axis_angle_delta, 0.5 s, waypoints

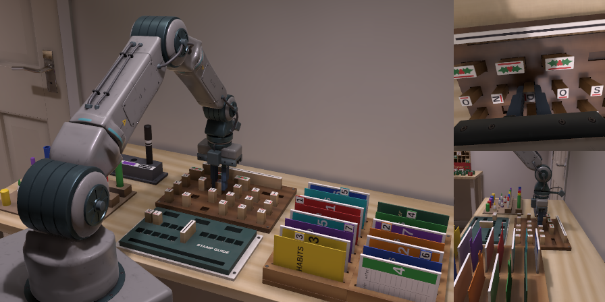R 619 247 839, 0 0 -100, 39 -92 0, 17. Base. Camera -271 -719 1532, 63 66 -41, 73 -69 1

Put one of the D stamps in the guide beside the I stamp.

position: -2.0 -0.4 4.9; rotation: 0.00 -0.01 1.00 8.5; gripper: 1.0
base: 0.0 0.0 0.0
